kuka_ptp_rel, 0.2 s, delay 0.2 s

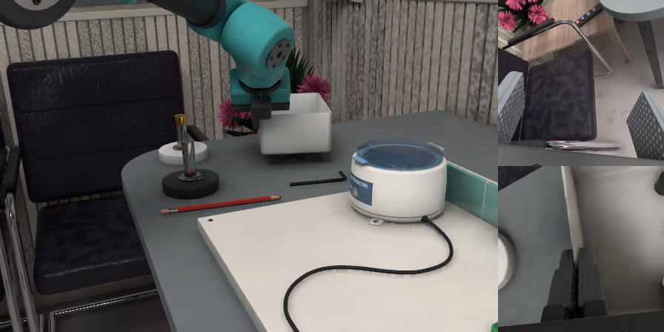R joints -14 81 34 9 39 133, 907 36 78, 41 49 -77, 77 -64 0, 3. L joints 10 31 144 -6 -58 114, 525 319 153, 89 -9 -45, -39 -68 -63, 94. Camera 305 -649 309, 60 72 -33, 76 -65 -4

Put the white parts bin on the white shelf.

R: PTP_REL {A1 -0.01, A2 -0.06, A3 0.10, A4 0.01, A5 -0.04, A6 -0.01}
R: GRIP(0.5)
